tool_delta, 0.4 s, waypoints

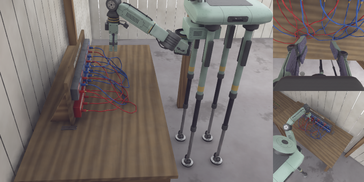R -128 639 1421, -5 100 -1, -9 0 100, 60. Base. Camera 938, 1 56 83, 100 -1 0

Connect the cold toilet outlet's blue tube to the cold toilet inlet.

done
